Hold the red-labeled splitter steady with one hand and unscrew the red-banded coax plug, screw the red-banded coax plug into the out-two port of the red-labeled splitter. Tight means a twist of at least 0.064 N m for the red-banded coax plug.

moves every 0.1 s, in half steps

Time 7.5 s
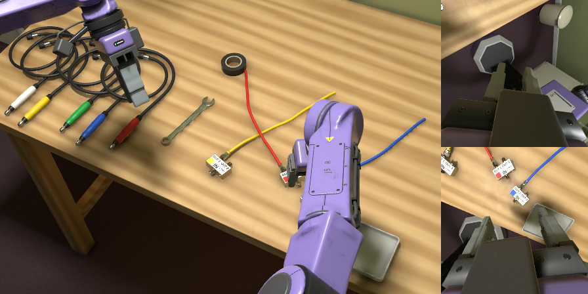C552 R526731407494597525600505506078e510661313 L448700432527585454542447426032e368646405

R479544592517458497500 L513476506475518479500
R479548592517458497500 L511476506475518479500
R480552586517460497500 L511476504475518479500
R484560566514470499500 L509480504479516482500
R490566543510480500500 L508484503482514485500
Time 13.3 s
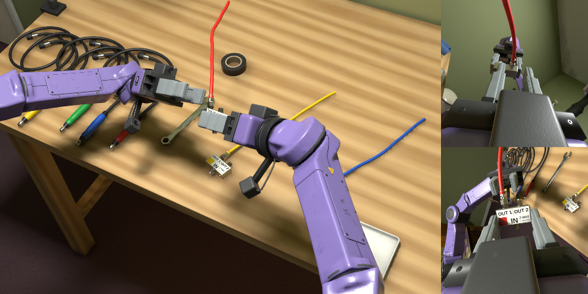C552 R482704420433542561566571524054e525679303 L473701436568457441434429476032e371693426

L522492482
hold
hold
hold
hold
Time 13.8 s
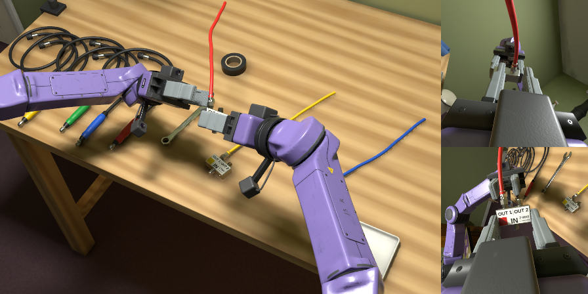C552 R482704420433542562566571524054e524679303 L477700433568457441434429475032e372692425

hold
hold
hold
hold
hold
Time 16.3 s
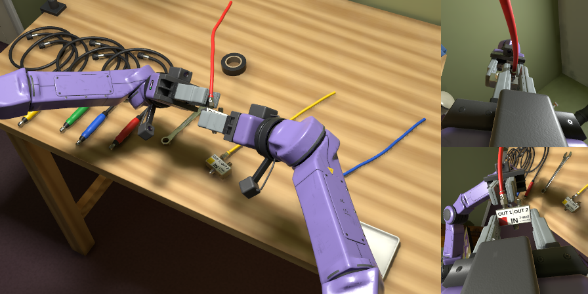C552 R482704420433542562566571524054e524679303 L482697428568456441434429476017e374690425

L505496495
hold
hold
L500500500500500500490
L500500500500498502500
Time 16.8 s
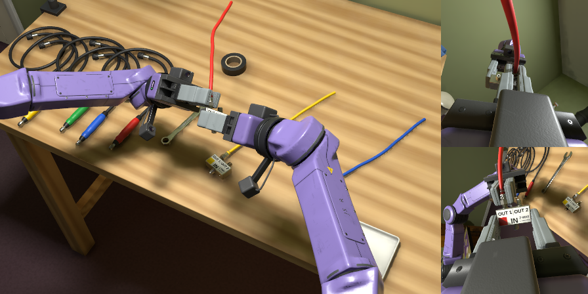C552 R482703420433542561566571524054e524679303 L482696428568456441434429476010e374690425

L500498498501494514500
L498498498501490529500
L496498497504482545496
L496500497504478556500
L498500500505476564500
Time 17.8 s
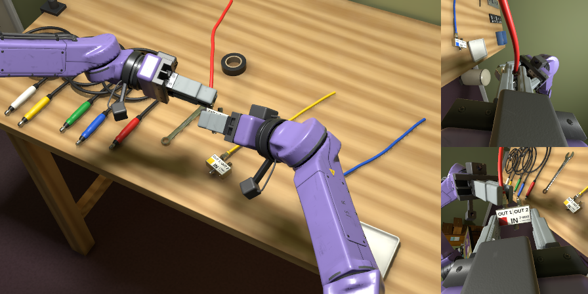C552 R482703420432540562565571525054e525680302 L483698428591525466511408462011e362656414

L499502504504474566500
L499502504504472566500
L499500506504472568500
L499500504504472568500
L501498506506472568500
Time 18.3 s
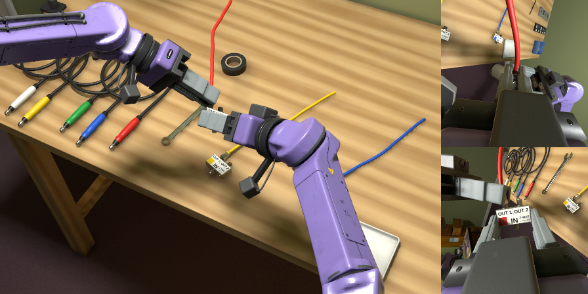C552 R482703420433541562566571525054e525679302 L482698429572567484560427467011e377636392

L501498506506472566500
L501498506506472566500
L499498506504472566500
L499500504506472566500
L497500504507472564500e585548489
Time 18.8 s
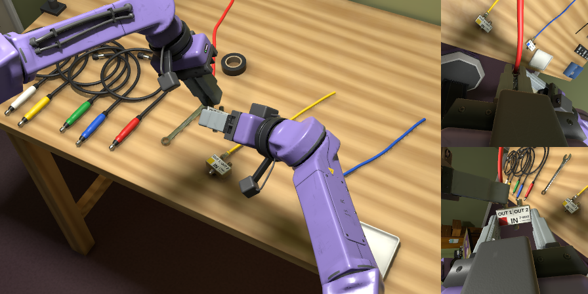C552 R483703421434541563566571524054e525679302 L482699430532595498593468481011e399637376

L495500503506476554500e563548510
L493498503505482542500
L493498503504490525500e521526518
hold
hold
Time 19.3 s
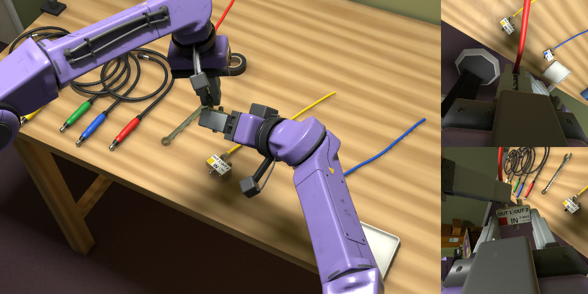C552 R482703421433541562566571525054e525679303 L481699430509600502599491490011e409644378

L498498502500500500500
hold
L500498502
L500498502500500500510
L499496504499506486506
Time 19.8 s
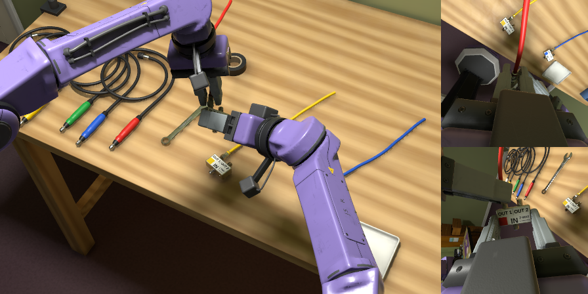C552 R482704420433541562566571524054e524679303 L481699430509600502599491490020e409644379

L499496504498514465500
L500496502496526434500
L500494498493538405500
L502492498492546387500
L504492499492548379500
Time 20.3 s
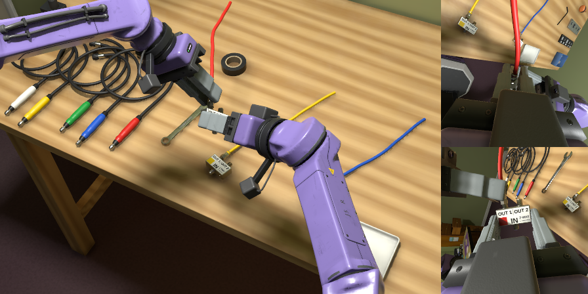C552 R482703420433541561566571525054e525679303 L482698430561578489573439471017e387635385

L506492503492550377500
L503492507492548375500
L500490510492546375500
L494490513490544376500e460722617
L490492508490538386500e511688573
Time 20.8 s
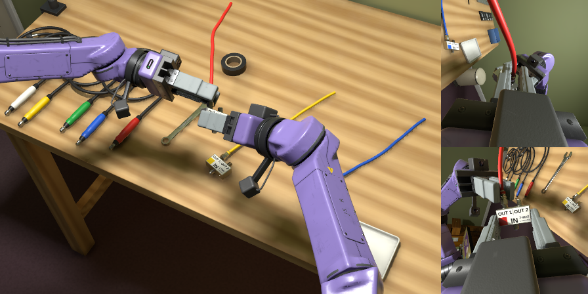C552 R482704420433542561566571524054e525679303 L483697430590504456487407465017e359668420

L491498496492532399500
L494500489494524422500
L496500489496518444500
L497498493498512467500
L498498498497506483500
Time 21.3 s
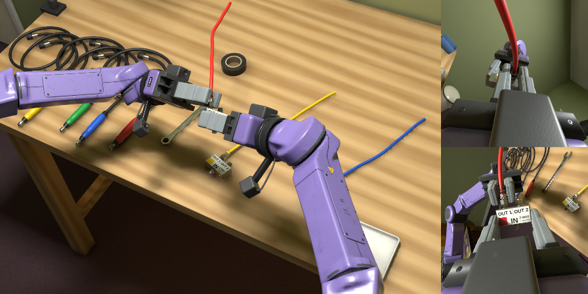C552 R482704420433541561566571524054e524679303 L482697428574464443442423473017e368691426

hold
hold
hold
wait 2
L500500498502498500491
L500500498501496504500
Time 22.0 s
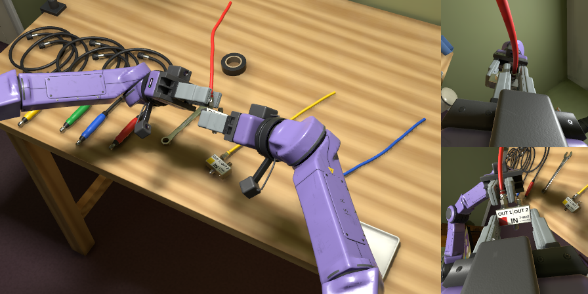C552 R482704420433541561566571524054e524679303 L482696428573462443440424474017e369692426

L498500498501492516500
L498500498501488531500
L498498498504482547496
L498500498503478560504
L500502500504474568500
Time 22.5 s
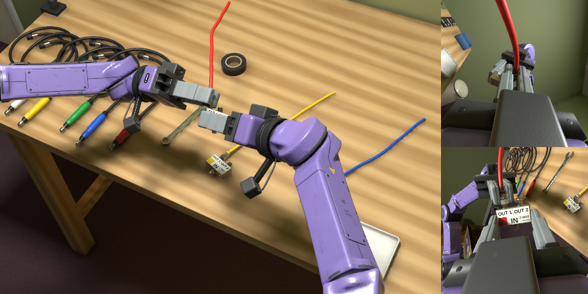C552 R482703420432540561565571526054e525680303 L482697428586483451464413467011e361682424

L500504500503472572500
L500504502503472572500
L499506504503472572500
L499506504504472570500
L499504506505472572500
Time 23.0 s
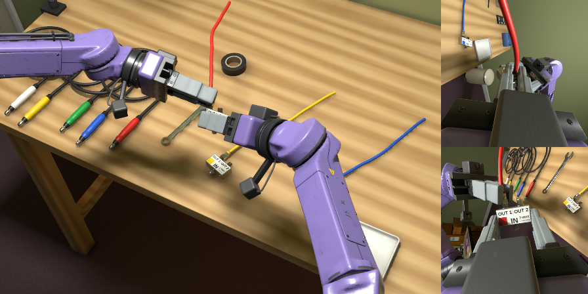C552 R482704420432541562566571525054e525680302 L483698429590531470519409463011e359657414

L499504506505472572500
L499502506505470572500
L499500506505470572500
L499500508505470572500
L501500508505470572500
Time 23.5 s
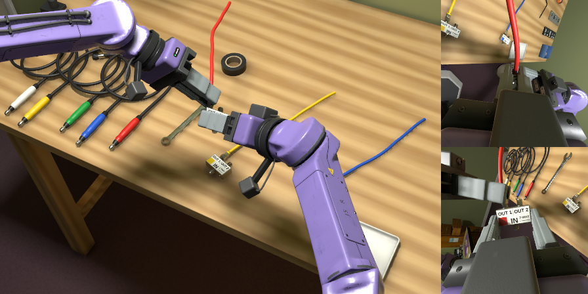C552 R482703420433541562566571524054e525679303 L482699429565575488569435470011e380636390

L501500506507470570500
L499500506507468570500
L497500506508470569500
L495500503506474558500
L493500503506480546500
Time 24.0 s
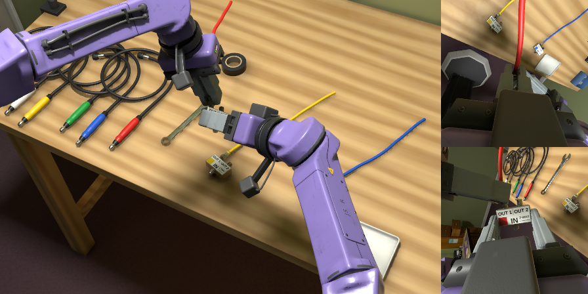C552 R483703421434541563567571524054e525679302 L482699430525597499596475484011e403641379

L493500503505488527500
hold
hold
hold
hold
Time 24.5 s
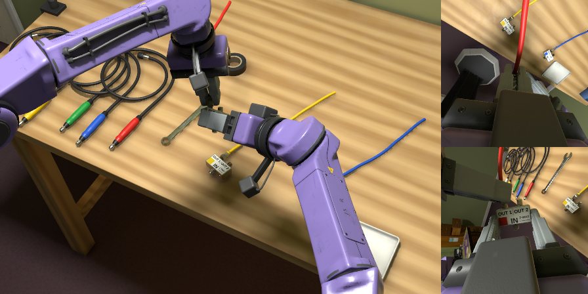C552 R482703421433541562566571524054e524679303 L481699430509600502599491490011e408644379

hold
L498498502499506482510
L498496502498516457506
L498494500496530424500e384434509
L501490496494540399500
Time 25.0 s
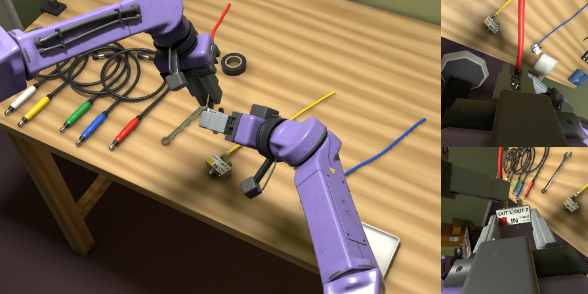C552 R483704420433541561566571525054e525679303 L481699430536593497591464480017e399638379

L504490499493546385500
L506490501493548381500
L505492505494548379500
L503492509492546377500
L498490510492546377500e412718651
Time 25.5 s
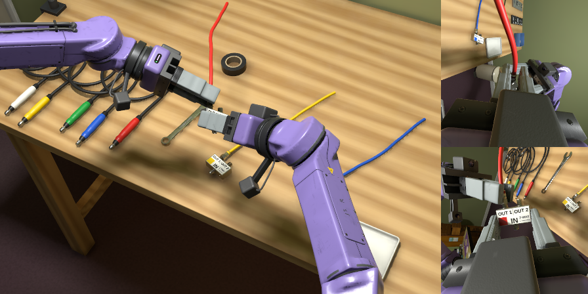C552 R482704420433542561566571524054e525679303 L483698429589533468520409463017e363651410

L492490513492542377500e474712607
L491492504492538389500e522676567
L493498495493532403500e549648542
L496498489495524426500
L496498489495516448500
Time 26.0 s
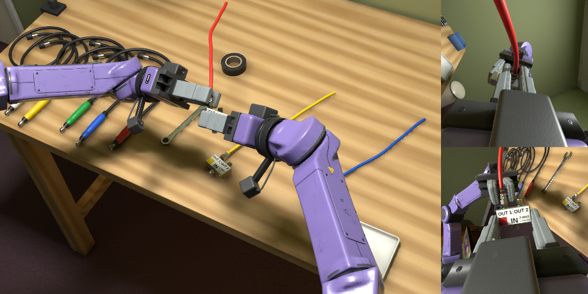C552 R482704420433541561566571524054e524679303 L482697429578470445449419471017e365686425

L497498493497508471500
L499498496499504486500
hold
hold
L500500500
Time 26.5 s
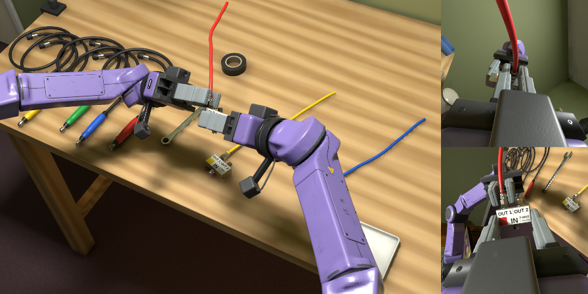C552 R482704420433541561566571525054e524679303 L482697428574462444441424473017e369692426

hold
hold
hold
hold
L500500500498500502491
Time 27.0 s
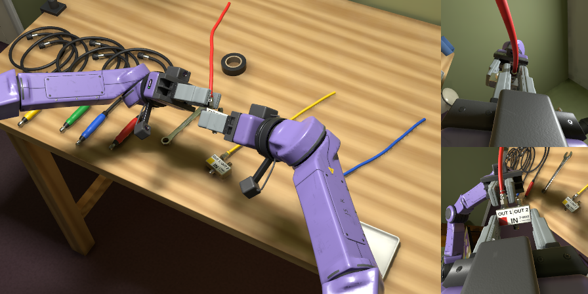C552 R482704420433541561566571524054e525679303 L482697428574462444441424473014e369692426

L500500500499498504500
L498498498499492516500
L498498498501488531500
L498498498502482547496
L498500498503478560504
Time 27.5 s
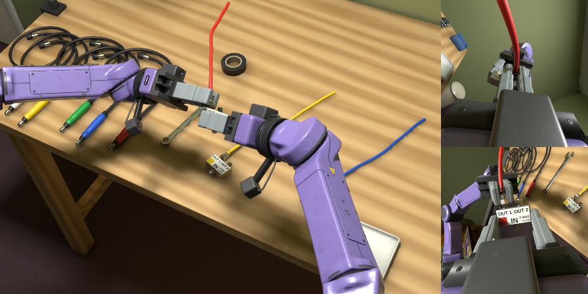C552 R482703420432540561565571526054e525680303 L482697428584478450459414469011e363686425

L500500500504474568500
L502502500504472570500
L502504502503472572500
L501504504503472572500
L501504504503472572500e542358416
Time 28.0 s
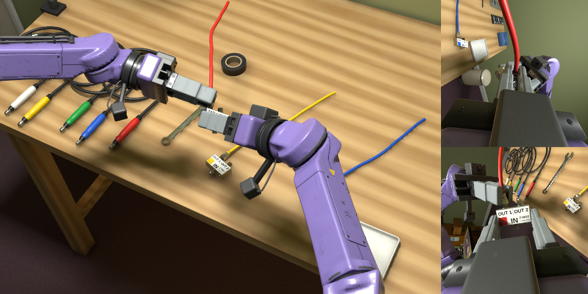C552 R482703420432540562565571525054e525680302 L482698428591527468514408463011e357662417

L499504506504472570500
L499502506504472570500
L499502506505470572500
L499500508505470572500
L501498506505470572500
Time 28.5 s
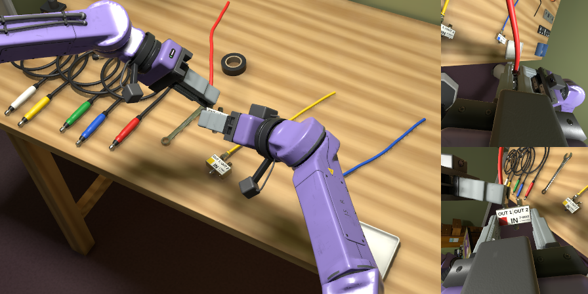C552 R482703420433541562566571524054e525679302 L482699429569571486565430469011e375637394

L501498506505470572500
L501500506505470572500
L501500506507470570500
L499500506508470569500
L495500505508474558500
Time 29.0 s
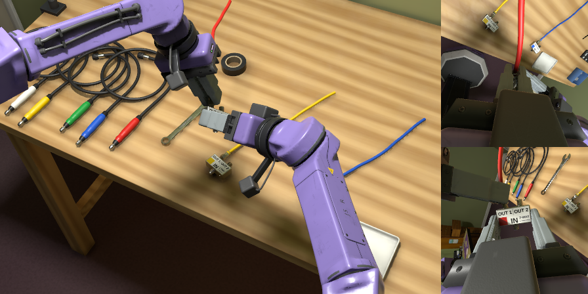C552 R483703421434541563566571524054e525679302 L482699430530595498594470483011e400638379

L493502503506480546500
L493500503503488527500
L495500503
hold
hold
hold
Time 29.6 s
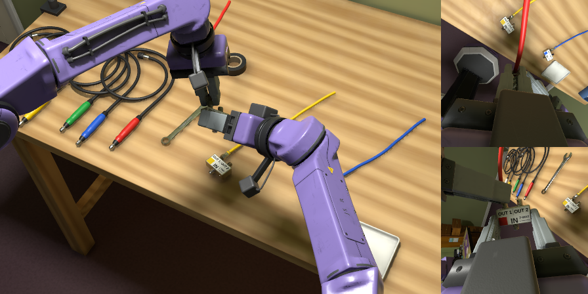C552 R482703421433541562566571524054e524679303 L481699430510600501599490491011e408644379

L499498504502508480510
L499496506500516457506
L499494504496530424500
R496498499 L500492498494540399500
L502492498494546385500
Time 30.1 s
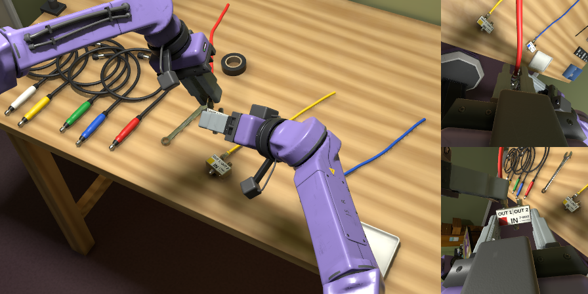C552 R483704420433541561566571525054e525679303 L481699431537593497591463481017e392636382

L504492501495546381500e312550653
L506492503494546379500e324624683
L505490507492546377500e359690684
L500490510492546377500e411722655
L492492513494542377500e468718610
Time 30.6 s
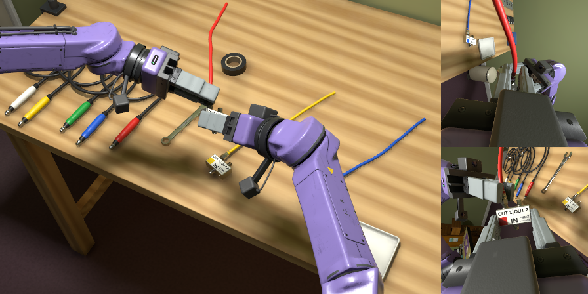C552 R482704420433542561566571524054e525679303 L483698429590524465511407464017e360660416

L491494506494536387500
L491498496493530403500
L494498489495524426500
L496498489497516449500
L497498493498510469500
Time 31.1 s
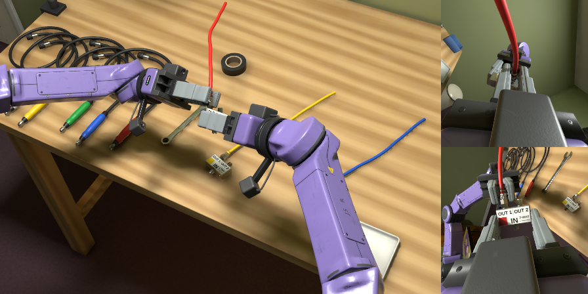C552 R482704420433541561566571524054e524679303 L482697429577467446446421472017e367689426

hold
hold
hold
hold
hold
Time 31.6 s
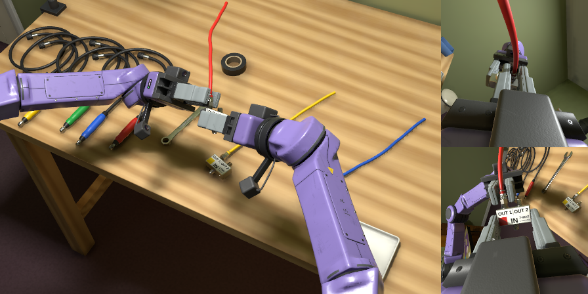C552 R482704420433541561566571525054e524679303 L482697429574461444440424473017e369692426

hold
L500500498500500502491
L500500498499498504500
L498498498501492516500
L498496498502488531500
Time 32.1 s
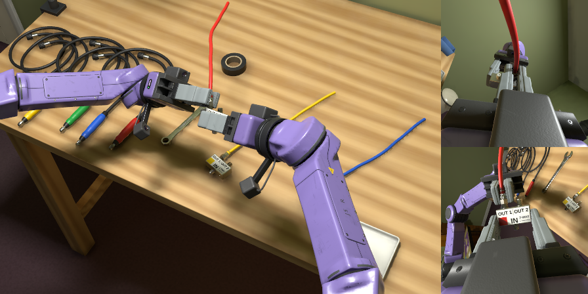C552 R482704420432541561566571525054e525679303 L482697428576464446443422473011e367691426

L498496498502482547500
L498498498503478560496
L500500498502474567504
L502502500504472570500
L502504502501472571500
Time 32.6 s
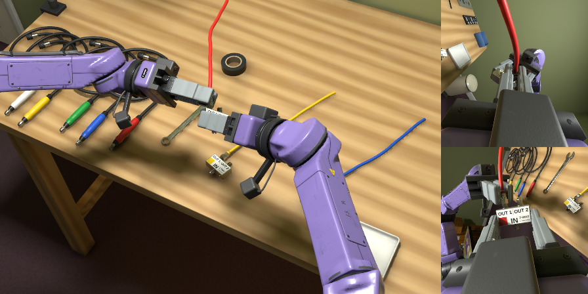C552 R482703420432540561565571526054e525680302 L482697428591501459485408464011e357673422

L501504504503472572500
L501504504503472572500
L499504506503472572500
L499502506503472572500
L499500506503470572500
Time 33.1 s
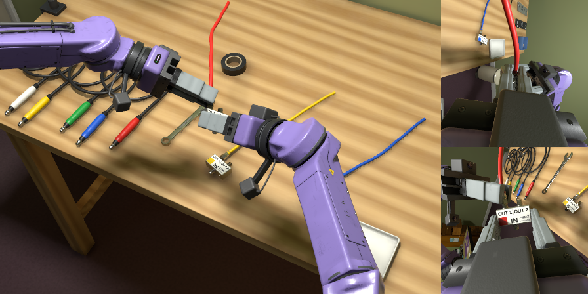C552 R482704420433541562566571525054e525679302 L482698429584550478541416465011e365645405

L501498506505470572500
L501498506506470570500
L501498506506470570500
L501498506506470570500
L499500506505470572500
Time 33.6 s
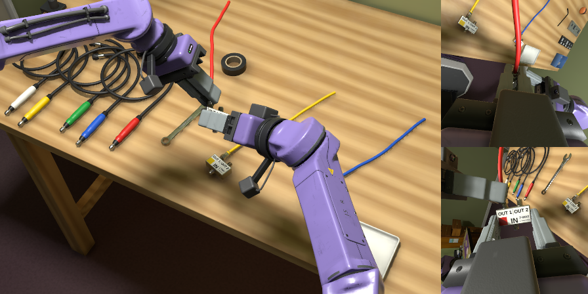C552 R482703420433541562566571524054e525679302 L482699430554584492580446475011e390635383

L499500506506470570500
L495500503506474558500
L493500503506480546500
L493500503503488527500
hold
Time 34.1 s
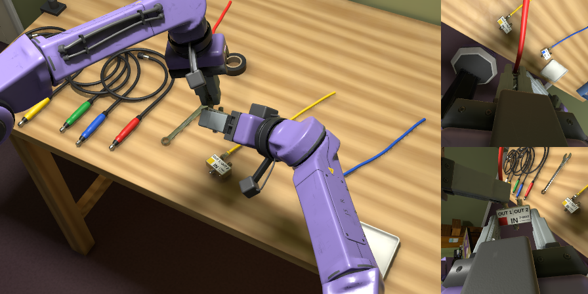C552 R482703420433541562566571524054e524679303 L481699430511599501599489491011e407644379

hold
hold
hold
hold
L498498502502508480510
L497496504500516455506
